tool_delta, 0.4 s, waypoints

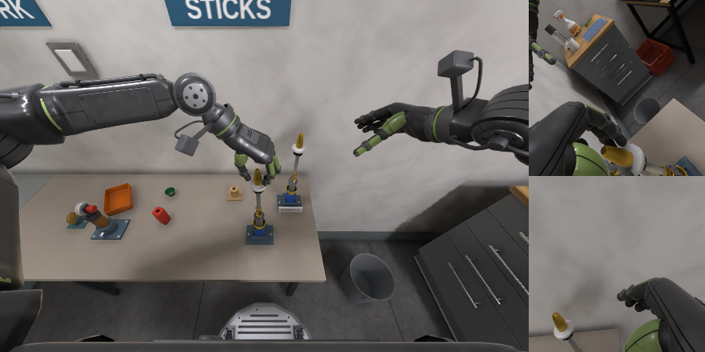R 221 269 360, -63 74 23, 34 0 94, 96, tips 15 -12 123, 21 106 124, 4 106 125, -13 107 122, -28 104 102. L -18 349 299, 1 100 4, -99 0 15, 29, tips 15 -25 125, 23 -68 126, 6 -69 125, -10 -42 64, -22 -40 57. Base. Head 0 49. Camera 673, 0 75 66, 100 0 0

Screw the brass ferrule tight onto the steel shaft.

R500500500500500500500 L501498498501500431499t500499500i500500500m500500500r500501501l501501502 E500500
